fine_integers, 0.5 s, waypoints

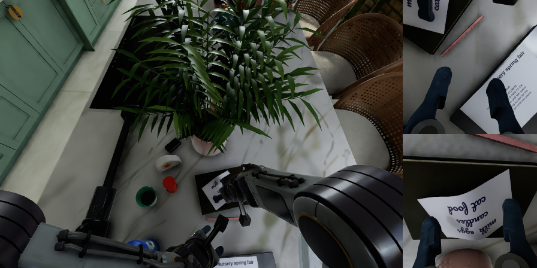R 340 -102 66, 11 10 -99, -44 90 4, 72. L 207 -32 140, 21 -36 -91, -87 -49 0, 42. Base. Camera 226 -5 680, 49 -4 -87, -8 -100 0
33989,-10203,6634,-6764,29287,1049,7200,20702,-3153,13972,24785,-14575,5475,4200,0,0,0

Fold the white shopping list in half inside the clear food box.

34957,-9690,6217,-7588,28570,668,7200,20702,-3135,13967,24779,-14572,5478,4200,-8,5,0
